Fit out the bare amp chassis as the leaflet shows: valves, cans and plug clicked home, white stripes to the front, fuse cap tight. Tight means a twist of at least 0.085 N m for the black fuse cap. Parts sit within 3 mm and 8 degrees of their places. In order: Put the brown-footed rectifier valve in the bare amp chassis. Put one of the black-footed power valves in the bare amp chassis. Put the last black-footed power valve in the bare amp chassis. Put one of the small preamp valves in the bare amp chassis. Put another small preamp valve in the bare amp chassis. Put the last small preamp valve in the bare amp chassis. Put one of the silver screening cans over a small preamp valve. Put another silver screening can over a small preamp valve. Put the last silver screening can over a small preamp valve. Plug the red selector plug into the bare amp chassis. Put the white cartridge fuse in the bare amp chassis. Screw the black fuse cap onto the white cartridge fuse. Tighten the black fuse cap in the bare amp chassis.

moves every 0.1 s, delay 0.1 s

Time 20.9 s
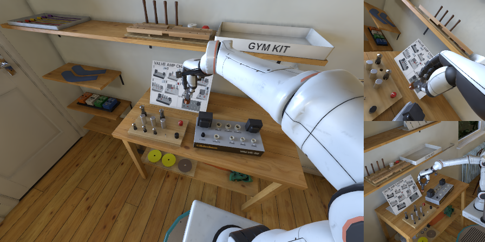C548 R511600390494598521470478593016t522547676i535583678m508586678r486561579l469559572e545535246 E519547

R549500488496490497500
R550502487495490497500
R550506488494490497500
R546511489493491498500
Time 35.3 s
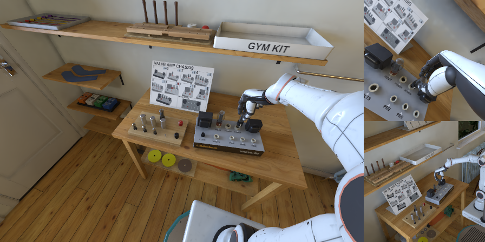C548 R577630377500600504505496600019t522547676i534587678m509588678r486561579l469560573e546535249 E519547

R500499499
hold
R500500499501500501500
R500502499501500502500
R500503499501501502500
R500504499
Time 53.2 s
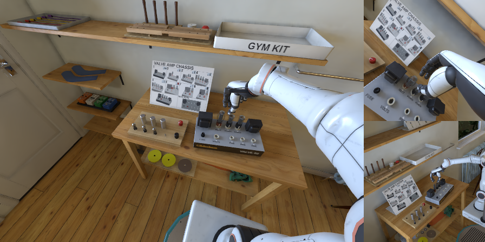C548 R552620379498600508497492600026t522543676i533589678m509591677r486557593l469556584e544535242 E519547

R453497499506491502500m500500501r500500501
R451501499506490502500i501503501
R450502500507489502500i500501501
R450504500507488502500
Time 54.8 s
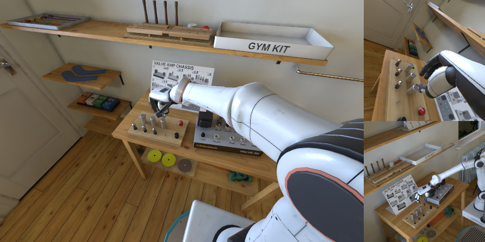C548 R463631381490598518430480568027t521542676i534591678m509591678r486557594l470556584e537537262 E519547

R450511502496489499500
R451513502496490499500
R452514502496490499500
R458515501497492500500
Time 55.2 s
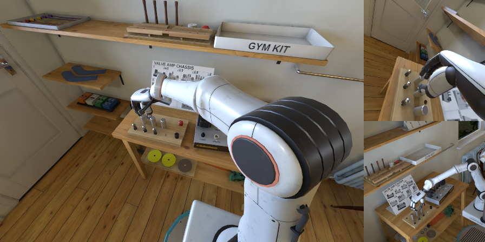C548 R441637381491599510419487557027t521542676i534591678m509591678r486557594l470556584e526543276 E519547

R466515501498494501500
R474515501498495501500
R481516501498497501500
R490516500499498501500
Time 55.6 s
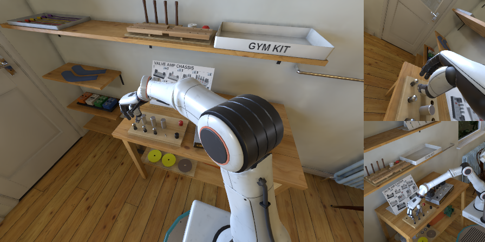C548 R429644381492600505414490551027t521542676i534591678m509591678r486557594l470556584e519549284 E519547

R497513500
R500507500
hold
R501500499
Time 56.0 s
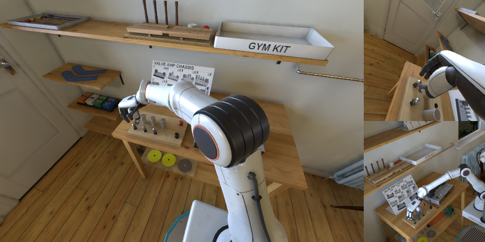C548 R428648382491599505414490550027t521542676i534591678m509591678r486557594l470556584e518550286 E519547

hold
hold
R501501500
R501504500
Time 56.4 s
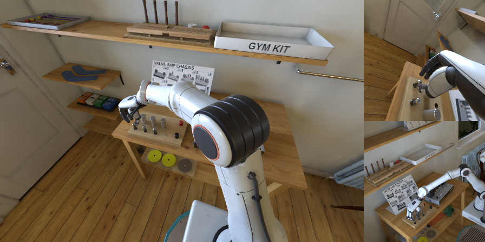C548 R428649382491599505414490550027t521542676i534591678m509591678r486557594l470556584e518550286 E519547

R501508500
R501511500
R501512499
R501511499t500503500i500497500m500497500
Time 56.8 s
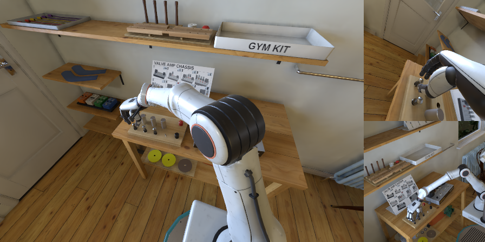C548 R428654382491599505414490550027t521542676i534591678m509591678r486557594l470556584e517551287 E519547

R501508499t500505500i500494500m500495500
R501505499m500495500
R500502499t500504500i500494500m500495500
R500500499t500504500i500494500m500495500
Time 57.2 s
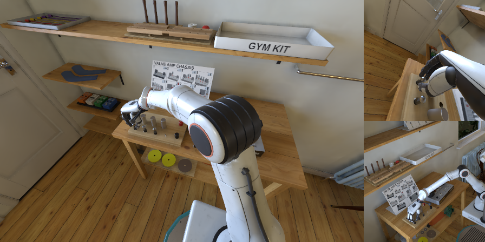C548 R428656382491599505414490550017t521547676i534585678m509585678r486557594l470556584e516552288 E519547

Rt500504500i500494500m500495500
Rt500499500i500499500m500494500
Rt501512496i499494497m500494497r500500498l500500499
Rt503526491i497488495m500490494r500500496l500500496
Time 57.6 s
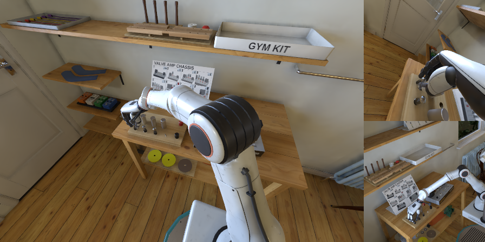C548 R428656382491599505414489550012t521547677i534581678m509581679r486557594l470556584e516552288 E519547

Rt503529489i497487495m499490493r500500496l501500496
Rt502525491i498489496m499490495r500500496l501501496
Ri498487496m499489495r500500496l501501496
Ri498487495r500500496
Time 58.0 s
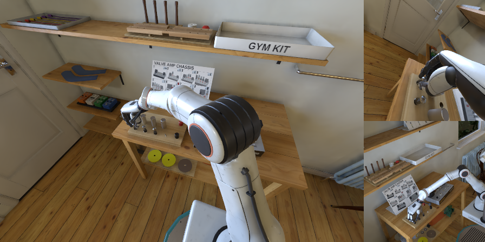C548 R428657382491599505414490550009t522551676i534581678m508582677r486557588l470557579e516552288 E519547

R501498499t502525491i497487495m500488494r500501496l500501497
Ri497487495r500501496l500501497
R501498499t503526490m500487494r500501496l500501497
Rt503527490m499487494r499501496l500501497
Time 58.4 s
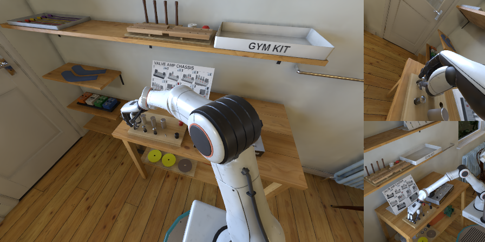C548 R428656382491599505414489550009t522551676i534580678m509582677r486558583l470558574e516552288 E519547

Ri497486495
Rt503528490m499486494r499502498l500501498
R501494499t503529489
R501484499t503530488i496485494m499486493r500502499
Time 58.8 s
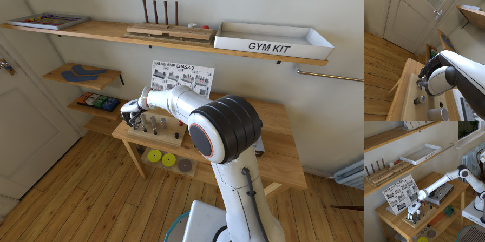C548 R428655382491599505414490550009t522551676i534580678m509582678r485560580l469559572e517552288 E519547

R504475498501500500500m499485493r500502499
R509471497502501500500t503531488i496484494
R517470496503502501500i497483493m500484492
R526471494503503501500t504532487
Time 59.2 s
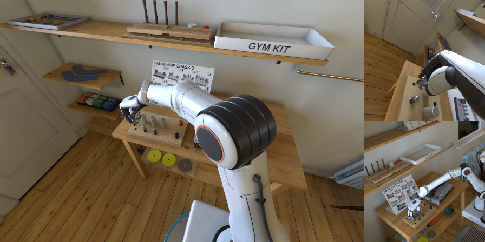C548 R432644381490599508415487551008t522551676i534581678m508582678r486561580l469559572e521547282 E519547

R535474492503504501500i496483493
R543477490504504501500
R550481489505505501500
R553485489505505501500
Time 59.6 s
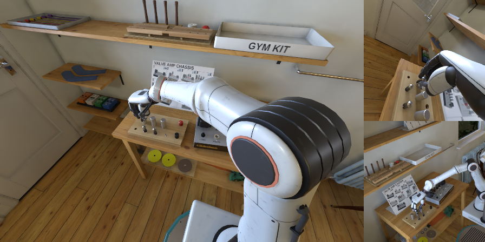C548 R449634378488598516419481556009t522551676i534580678m509582678r486561580l469559572e532539268 E519547

R553489489505505501500
R553493489505506501500
R554495488504506502500
R555496488503506501500
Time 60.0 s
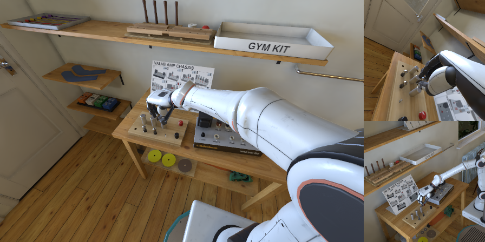C548 R472629374486596526425473561009t522551676i534580678m509582678r486561580l469559572e542535253 E519547

R555497489503507501500
R554499489502507501500
R555500489501507501500
R555500490500507501500
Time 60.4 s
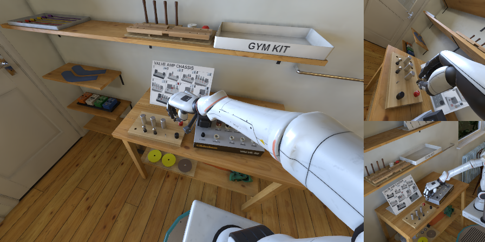C548 R499628369485594532434466568009t522551676i534580678m509582678r486561580l469559572e546535239 E519547

R554501490499507500500
R554502490498507500500
R554502491497507500500
R554502491495507499500
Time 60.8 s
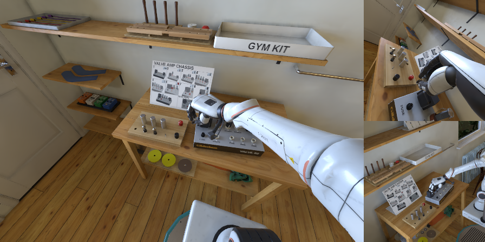C547 R520628366486594532442466574009t522551676i534580678m509582678r486561580l469559572e543536231 E519547

R554502491494507499500
R555502492494507499500
R554503492493507499500
R554503492493507498500
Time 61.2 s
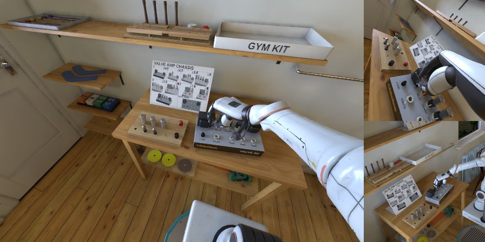C548 R546629361489596525451473583009t522551676i534580678m509582678r486561580l469559572e540536232 E519547

R554503492493506497500
R554504491492506497500
R555505492492506498500
R553506492493505498500
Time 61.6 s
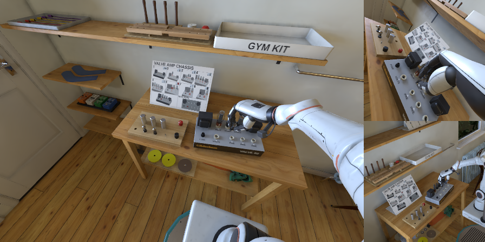C547 R567631358492598518457481588009t522551676i534580678m509582678r486561580l469559572e541535238 E519547

R550508492494505498500
R544509493495504498500
R537510494495503497500
R529511495496502498500
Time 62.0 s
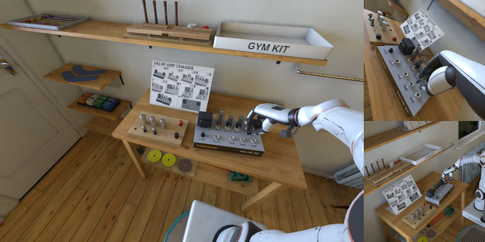C548 R588635354495599510462489592009t522551676i534580678m509582678r486561580l469559572e546535246 E519547

R520513497498502498500
R511515498498501498500
R504511499
R501504500
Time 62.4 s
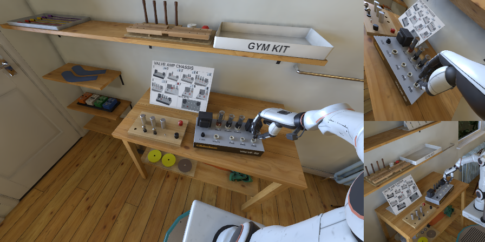C548 R592640354496600508463491592009t522551676i534580678m509582678r486561580l469559572e550535250 E519547

hold
hold
hold
R500500499500501500500
R499500499
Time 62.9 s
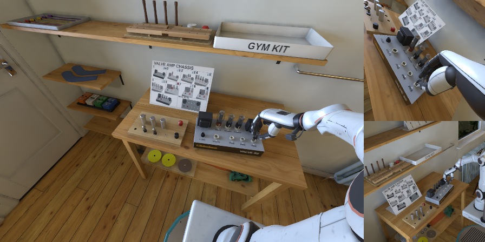C548 R592641354497600508464491593009t522551676i534580678m509582678r486561580l469559572e550535250 E519547

R499500500
hold
hold
hold
R501501500499499499500
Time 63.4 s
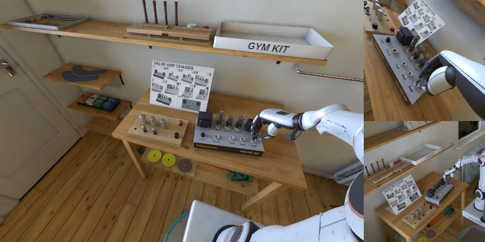C548 R592641354497600508464491593009t522551676i534580678m509582678r486561580l469559572e550535250 E519547

R502503501498498499500
R501504501498499499500
R500504500
R499504499
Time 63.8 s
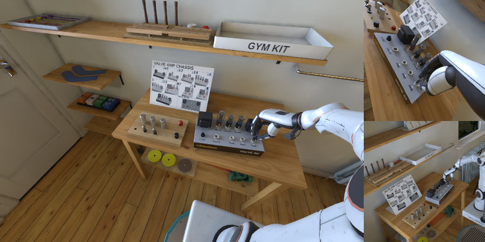C548 R592643354498600505462494592009t522551676i534580678m509582678r486561580l469559572e551535251 E519547

R500504499
R500504500
R500504499
R500507499
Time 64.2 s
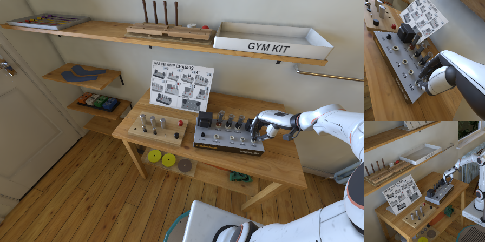C548 R592645354498600505462494592009t522551676i534580678m509582678r486561580l469559572e551535252 E519547

R500509499
R500512499
R500514499
hold
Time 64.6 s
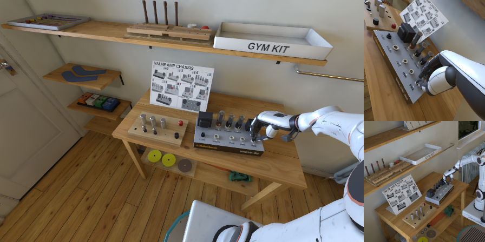C547 R593646355498600506462494592008t522551676i534580678m509581677r486561580l469559572e552536253 E519547

hold
R500508498
R500504498
R500499499
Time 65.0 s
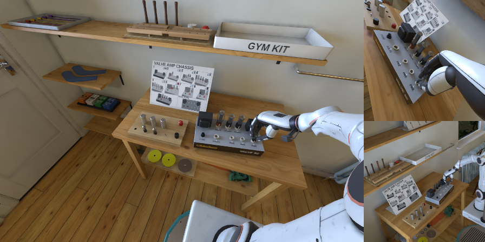C547 R592645354498600506462494592008t522552676i534581678m509582677r486561580l469559572e552535252 E519547

R500496499
R500496499
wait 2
R500498499t502517494i498491497m499492496
R500499499t500501500i500499500m500499500
Rt500499500i500501500m500501500
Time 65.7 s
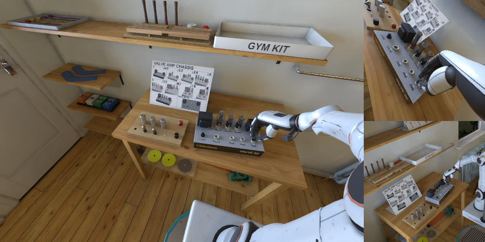C548 R592645354498600506462494592012t522550676i534582678m509583678r486561580l469559572e552535252 E519547

R500500499t500499500i500502500m500502500
Rt500498499i499502499m500502499
Rt500498500i500502500m500503500
Rt500493500i500507500m500506500r500497504l501498504
Rt500495501i500508500m500507500r500496505l500498504
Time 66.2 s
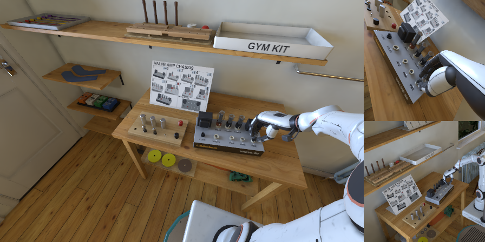C548 R592645354498600506462494592018t522547676i534586678m509587678r486561580l469559573e552535252 E519547

Ri500506500m500504500r500497510l501497508
R500498499i500501500m500504501l500499505
R500490500m500504501r500499505
R500482500r500500503l501500502
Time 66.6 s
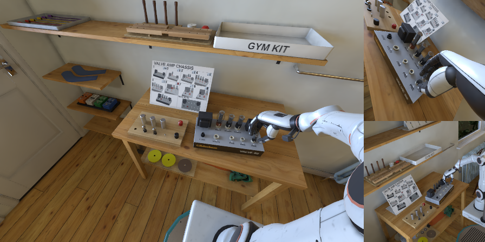C548 R592643354498600506462494592027t522543677i534591678m509591678r486557590l469556580e551535251 E519547

R498478500m501500500r500500503l501500502
R495478500t500499500i500501500m500499500r500500503l501500502
R488482501l500500503
R480486503
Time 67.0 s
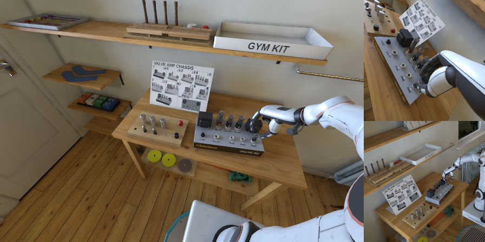C548 R590635355498600506462494592027t521542677i534591678m509591678r486557593l470556583e547535248 E519547

R470489505501501500500
R463491505501502501500l501499501
R456493506501502501500
R452495507501502500500
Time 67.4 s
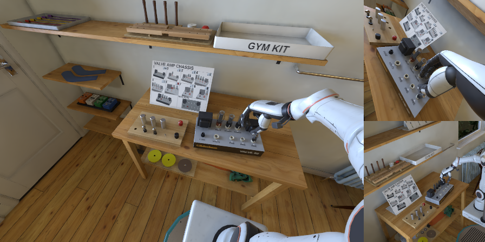C548 R574631357498600506465493593028t521542677i534591678m509591678r486557594l470555585e542535240 E519547

R450497507502503500500
R449498507502503501500
R448499507502503502500
R450500507502503501500
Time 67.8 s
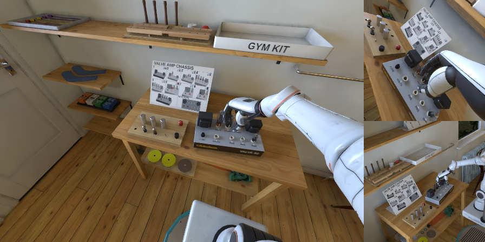C548 R551630361499600508469492595028t521542677i534591678m509591678r486557594l470555585e541536232 E519547

R449500507502503501500
R449500508502503501500
R450502508502503501500
R451502507502503502500
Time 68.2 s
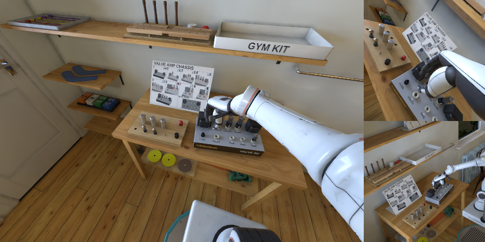C548 R526631365499600509475491596028t521542677i534591678m509591678r486557594l470555585e545536230 E519547

R451502507502503502500
R452503507501503501500
R453503507501503501500
R454503507501503502500
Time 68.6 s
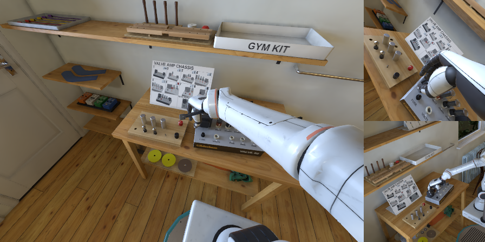C548 R508632367499599510479490597028t521542677i534591678m509591678r486557594l470555585e547535236 E519547

R453504507501503502500
R452504507501503501500
R450504507501503501500
R450505507500503501500
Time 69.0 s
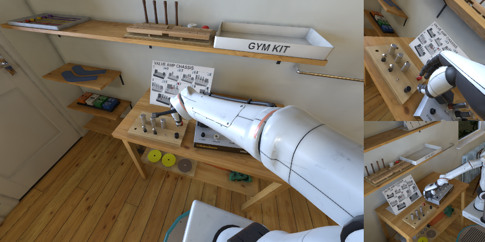C548 R486634371499599511484489598028t521542677i534591678m509591678r486557594l470555585e543535248 E519547

R450506508500503501500
R450506508500503501500
R453507507500502501500
R453508507501502501500
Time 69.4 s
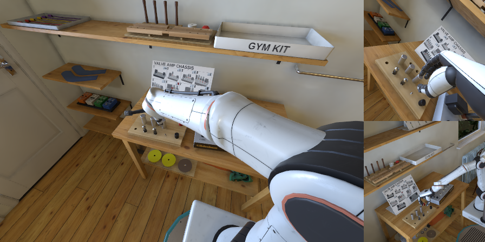C548 R464637374500600510489490599028t521542677i534591678m509591678r486557594l470555585e532537260 E519547

R457510507501502501500
R462510506
R470511504500501501500
R478512503
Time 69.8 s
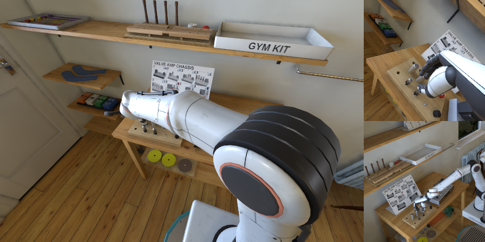C548 R447642377500600510492490599028t521542677i534591678m509591678r486557594l470555585e521542269 E519547

R486513502
R494513500501500501500
R499511500
hold
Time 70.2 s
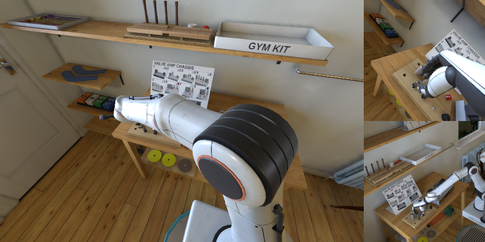C548 R442648377500599510492490599028t521542677i534591678m509591678r486557594l470555585e517544272 E519547

hold
hold
R501499499
hold
hold
R501499499
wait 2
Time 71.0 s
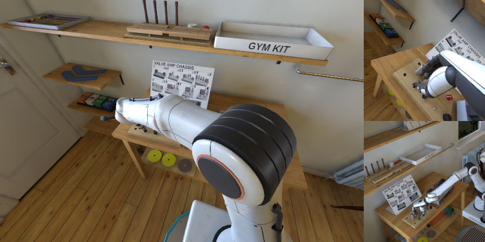C548 R443648377499599510492490599028t521542677i534591678m509591678r486557594l470555585e517544272 E519547

R501501499
R501504498
R501509498
R501512499
R501512500
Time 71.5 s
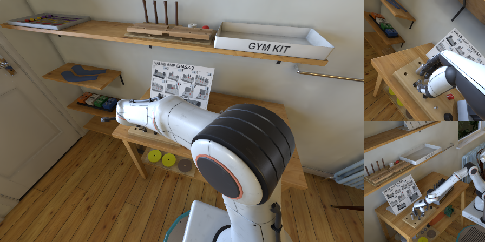C548 R443651377499599510492490599028t521542677i534591678m509591678r486557594l470555585e517545273 E519547

R501511499t500503500i500497500m500497500
R500509499t500505500i500495500m500495500
R500505500t500505500i500495500
R501502500t500505500i500495500m500495500
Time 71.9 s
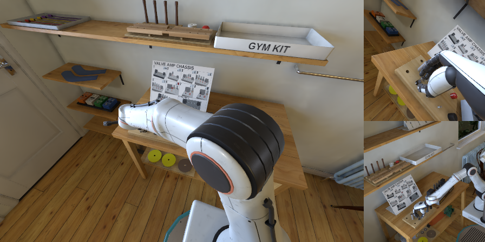C548 R443656377499599510492490599021t522545677i534588678m509588678r486557594l470555585e515546274 E519547

Rt500504500i500495500m500495500
R501499499t500504500i500495500m500495500
Rt499500500i500494500m500499500
Rt500507498i499497499m500497499l500500499
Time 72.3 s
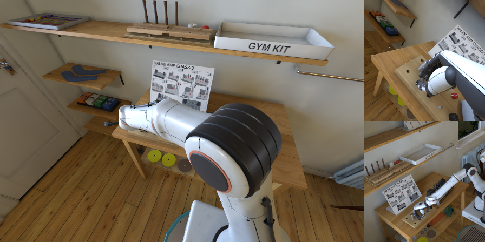C548 R443656377499599510492489599013t522548677i534583679m509583678r486557594l470555585e515546274 E519547

Rt502521492i498492496m500491495r500501497l500501497
Rt504532487i497488494m499486493r500500496l501501496
Rt503525491i498489496m499489495r500500496l501501496
R501497499i497488496m499488495r500500496l501501496
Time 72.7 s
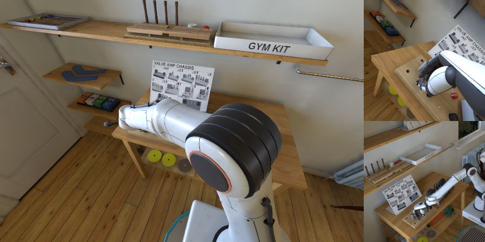C548 R443656377499599510492490599009t522552676i534582678m509583677r486557590l470556581e515546274 E519547

R501489499r500500496l501501497
R502480499t503525491i497487495m500487494r500501496l501501497
R505472499500499500500t503527490i498486495r500501496l500501497
R511469498500497500500m499486494r500501496l500501497
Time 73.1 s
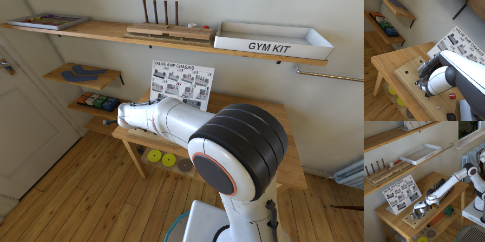C548 R443650377499599511492489599009t522552676i534582678m509583678r486557586l470557577e518544271 E519547

R519469497500497500500t503528489m499486493r499501496l500501497
R527471495500497500500t503529489i496486495m499485493r499501497l500501497
R537475494499495500500t503531488i496485495r499501497
R544478493499494500500t504533487i496484494m499483492r500502498
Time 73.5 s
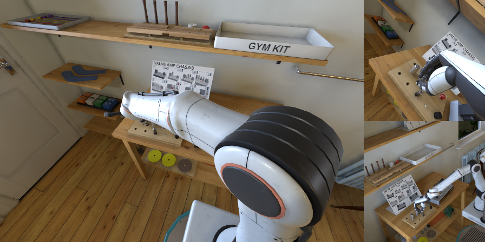C548 R452638375498599511487489599009t522552676i534582678m509582677r486558581l469559573e529538263 E519547

R549482492499494500500
R551486491499494500500i497483493r500502499l500500499
R554489491499493499500
R553492491500493499500
